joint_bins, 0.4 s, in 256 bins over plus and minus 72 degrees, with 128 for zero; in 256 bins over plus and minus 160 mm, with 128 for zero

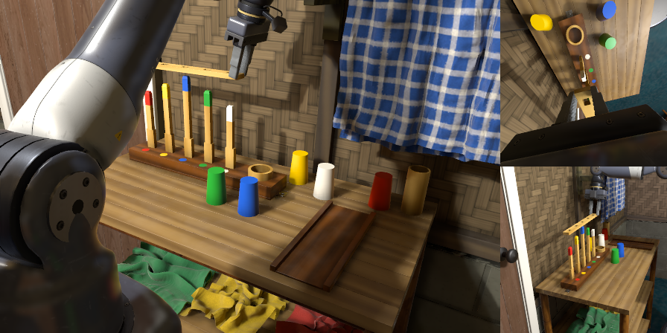R joints -9 58 27 15 92 99, 684 157 282, 1 26 -97, -100 -1 -1, 29. Torso joints 503. Base. Camera -135 -358 466, 79 46 -40, 51 -86 2

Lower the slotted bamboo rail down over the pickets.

128 129 131 129 125 128 43 128 128 128 128
